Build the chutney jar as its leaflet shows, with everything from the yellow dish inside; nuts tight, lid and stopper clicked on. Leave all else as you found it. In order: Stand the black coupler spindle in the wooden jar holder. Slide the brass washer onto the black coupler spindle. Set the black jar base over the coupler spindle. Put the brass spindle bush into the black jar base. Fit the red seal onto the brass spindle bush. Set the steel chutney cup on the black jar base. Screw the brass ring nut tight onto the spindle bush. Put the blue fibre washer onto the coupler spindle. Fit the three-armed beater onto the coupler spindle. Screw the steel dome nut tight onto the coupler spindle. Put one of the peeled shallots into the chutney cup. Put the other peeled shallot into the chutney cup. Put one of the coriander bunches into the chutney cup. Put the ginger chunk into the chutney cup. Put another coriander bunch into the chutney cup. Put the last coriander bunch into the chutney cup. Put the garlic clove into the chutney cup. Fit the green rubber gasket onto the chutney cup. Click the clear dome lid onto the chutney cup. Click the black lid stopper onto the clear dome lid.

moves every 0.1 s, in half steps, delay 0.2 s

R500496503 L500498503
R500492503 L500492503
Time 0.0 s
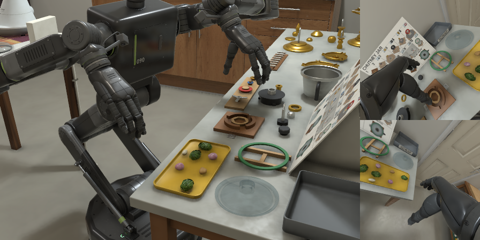C527 R463605453499600500574500432096t515488623i521606624m504606625r487607622l472604602e373585479 L541598507500600500427500568096t515512623i521394624m504394625r487393622l472396602e569565588

R499480504e500492500 L499480504e496504496
R499466504499500499500e501482501 L499466504499500499500e492502494
R499452504e504474501 L497452506e487490496
R500448506e513478496 L497446506e486482497
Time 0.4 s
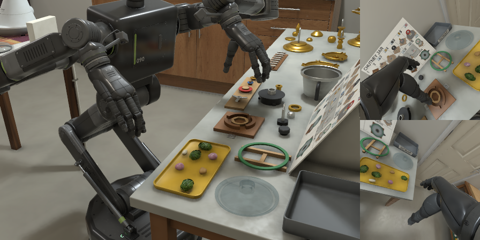C527 R463602453500600499574500432096t515488623i521606624m504606625r487607622l472604602e373584479 L541594507500600500427500568096t515512623i521394624m504394625r487393622l472396602e568565587

R500444503e514476494 L500444503e486476497
R501452501e511476497 L501454501e487478499
R501456501e506470500 L501458501e487476501
R500456503e503462503 L500458503e487472501
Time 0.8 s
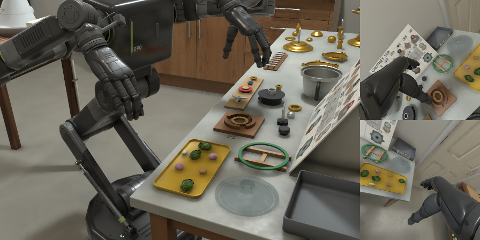C527 R463591454500600499574499432096t515488623i521606624m504606625r487607622l472604602e375579479 L541583508501600500427501568096t515512623i521394624m504394625r487393622l472396602e566561587

R500456503e500460503 L500458503e487470501
R501462504e500462503 L499462504e489474500
R503462503e500464503 L500462503e489474500
R501458501e500462503 L501460501e489474500
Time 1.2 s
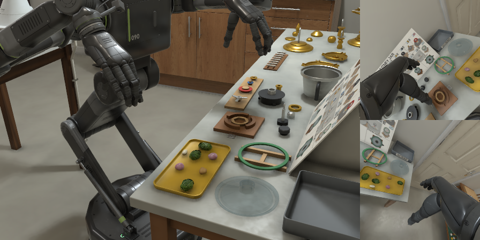C527 R463584454500600499574499432096t515488623i521606624m504606625r487607622l472604602e376574479 L541576508501600500427500568096t515512623i521394624m504394625r487393622l472396602e564556587

R500458503e500460503 L501460501e489472500
R500458503e500460503 L500460503e490474499
R500460503e500462503 L500460503e490476499
R500460503e500462503 L500462503e489478497
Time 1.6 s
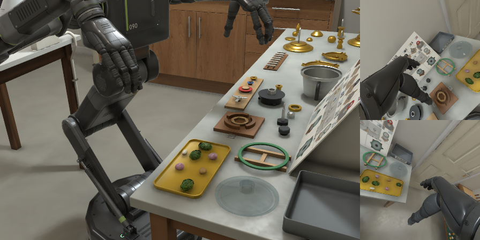C527 R463575453500600499574499432096t515488623i521606624m504606625r487607622l472604602e376564479 L541567508501600500427501568096t515512623i521394624m504394625r487393622l472396602e561549587

R501460501e500456503 L501460501e487478496
R501460501e496452504 L500462503e487480496
R503468503e492452506 L500472503e489488494
R501482504501500501500e493466504 L500484503500500500500e490502493
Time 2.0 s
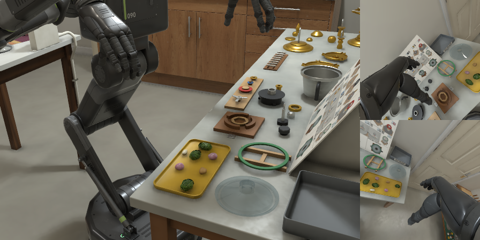C527 R463569453500600499574499432096t515488623i521606624m504606625r487607622l472604602e376558480 L541561507501600500427501568096t515512623i521394624m504394625r487393622l472396602e560546587

R500492503 Le492510492
hold
hold
hold
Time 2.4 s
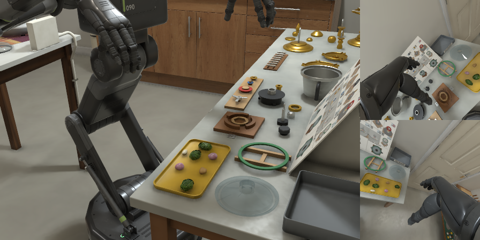C527 R463566453500600500574500432096t515488623i521606624m504606625r487607622l472604602e376552480 L541559507500600500427500568096t515512623i521394624m504394625r487393622l472396602e558546586

L501496504
hold
Lr500502500
Li501500500m501500500r500520501l501508504
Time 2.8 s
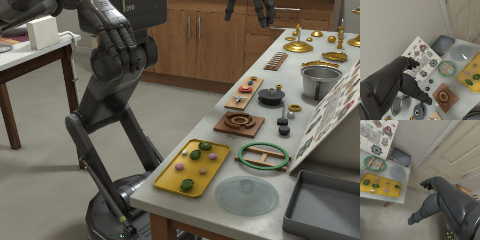C527 R463566453500600500574500432096t515488623i521606624m504606625r487607622l472604602e376552480 L541558507500600500427500568096t515512623i521394624m504394625r487393622l472396602e558546586

Li502500500r501552487l503537506
Lm502500500r502563457l507561486
Li502500500r502543447l506555457
Lr502515460l505528453
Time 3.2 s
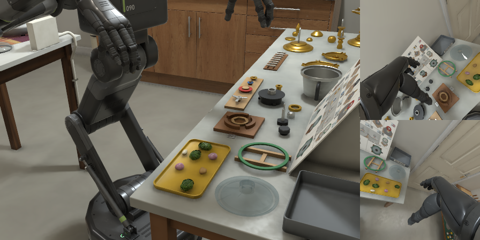C527 R463566453500600500574500432096t515488623i521606624m504606625r487607622l472604602e376552480 L541558507500600500427500568096t515512623i523395624m505394625r488445608l474433608e558546586

Lr501502486l501504471
Lr500500498l500499491
Lr500500498l500499497
Lr500500498l500500498 B502494507
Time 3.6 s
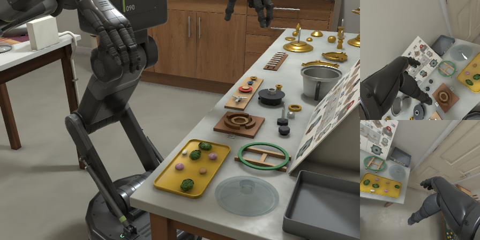C527 R463566453500600500574500432096t515488623i521606624m504606625r487607622l472604602e376552480 L541558507500600500427500568096t515512623i524395624m506394625r490460570l479461561e558546586

Lr500500498 B504482518
Lr500500498 B508469531
R494502492500500500500 B511459541
B514451549
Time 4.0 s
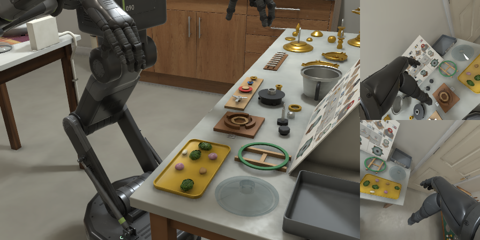C527 R467565450499600499576500436096t515488623i521606624m504606625r487607622l472604602e377552472 L543558508500600499424501565096t515512623i524395624m506394625r490460567l479461559e555546585

B515447553
B515447554
B514451551
B512456545
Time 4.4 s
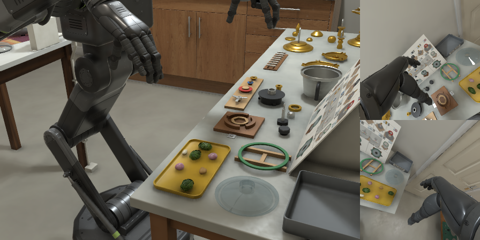C527 R477566432500600500585500447096t515488623i521606624m504606625r487607622l472604602e387552443 L544558500501600500415500553096t515512623i524395624m506394625r490460566l479461559e546546581

B509465535
R501496507 B506477523
hold
hold
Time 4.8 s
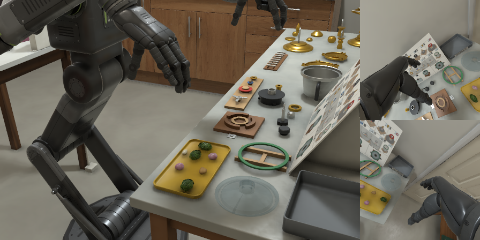C527 R488566422500600500590500457096t515488623i521606624m504606625r487607622l472604602e397552423 L547558497500600500410500544096t515512623i524395624m506394625r490460566l479461559e540546578

hold
hold
hold
hold
